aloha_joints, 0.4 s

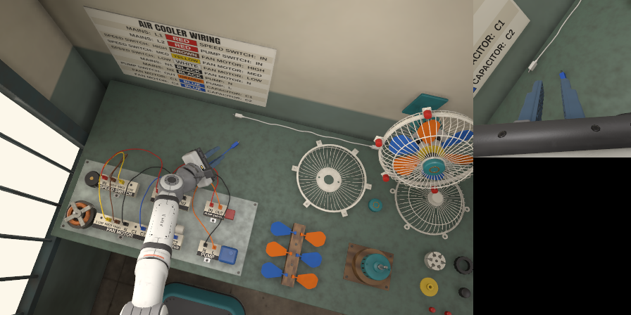R joints -12 24 100 -81 33 -45, 740 19 123, 74 -39 -54, -65 -63 -43, 22. Torso joints 353. Base. Camera 436 -116 1255, 26 6 -96, 24 -97 0
[-0.204, 0.425, 1.747, -1.420, 0.574, -0.789, 0.20, 0.353, 0.000, 0.000, 0.000]

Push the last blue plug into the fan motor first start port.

[-0.193, 0.530, 1.707, -1.525, 0.586, -0.991, 0.20, 0.353, 0.000, 0.000, 0.000]
